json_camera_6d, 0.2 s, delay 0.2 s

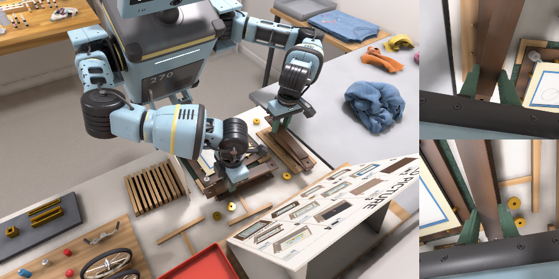R 58 129 741, 1 65 76, 44 68 -59, 31. L 247 -42 866, 1 66 75, -92 30 -25, 31. Base. Camera 706, -1 -66 -75
{"right": {"position": [0.058, 0.129, 0.741], "rotation": [0.900, -0.335, 0.278, 0.435, 0.684, -0.586], "gripper": 0.031}, "left": {"position": [0.247, -0.042, 0.866], "rotation": [0.388, 0.688, -0.613, -0.921, 0.301, -0.246], "gripper": 0.031}, "base": [0.000, 0.000, 0.000]}

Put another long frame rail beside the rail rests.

{"right": {"position": [0.062, 0.152, 0.757], "rotation": [0.902, -0.333, 0.273, 0.431, 0.680, -0.593], "gripper": 0.021}, "left": {"position": [0.259, -0.021, 0.903], "rotation": [0.494, 0.650, -0.578, -0.869, 0.383, -0.313], "gripper": 0.021}, "base": [0.000, 0.000, 0.000]}
